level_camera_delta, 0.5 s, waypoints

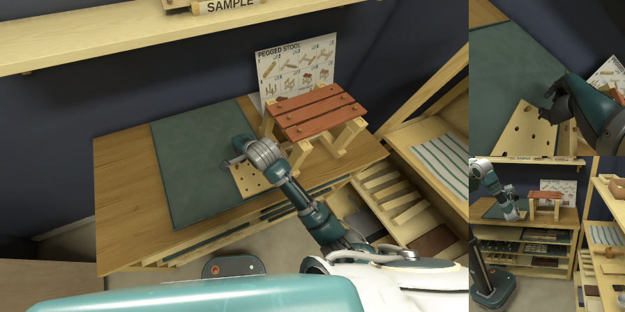R 16 608 366, -2 100 9, -38 -9 92, 12, tips 15 28 124, 15 66 125, 7 44 74, -10 40 66, -21 39 59. Base. Head -4 59. Camera 1585, 0 86 51, 100 0 0

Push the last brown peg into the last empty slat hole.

R493519493498502500501t500500500i500500500m500500500r500500500l500500500
